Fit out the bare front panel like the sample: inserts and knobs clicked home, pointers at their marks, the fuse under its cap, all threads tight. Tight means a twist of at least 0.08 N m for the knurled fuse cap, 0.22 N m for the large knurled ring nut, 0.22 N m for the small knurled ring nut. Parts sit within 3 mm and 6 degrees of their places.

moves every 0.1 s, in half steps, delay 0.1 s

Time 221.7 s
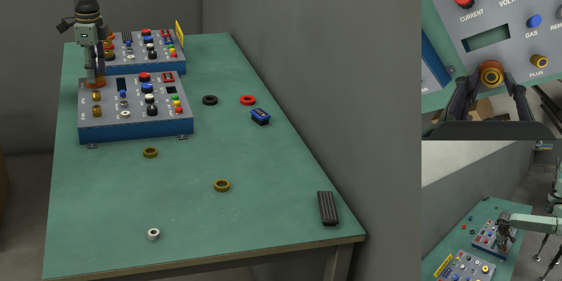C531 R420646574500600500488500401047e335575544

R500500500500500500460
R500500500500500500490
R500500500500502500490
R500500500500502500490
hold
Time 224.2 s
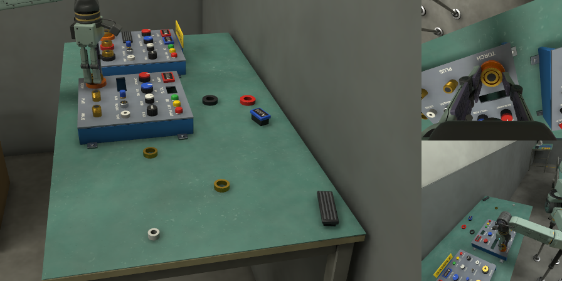C531 R420646574501600500522500598040e333597550

R496500500500608502500
R496500500500606500500e496494498
R496500500500608500500e495484495
R496500500500608500500
R496500500500608500500
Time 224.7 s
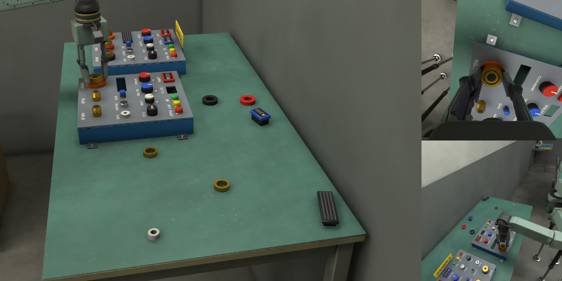C531 R420647574501600499593500536040e334598550

R498500500502606500500
R498500500500606500500
R498500502500606500500e496490498
R498500502500598500500e495478495
R498500502500580500500
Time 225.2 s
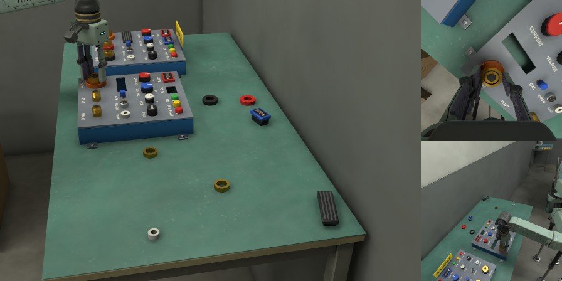C531 R420647574500600499581500441040e334599550

R498500500500556500500
R498500500500526500500
hold
R498500500500500500500
hold
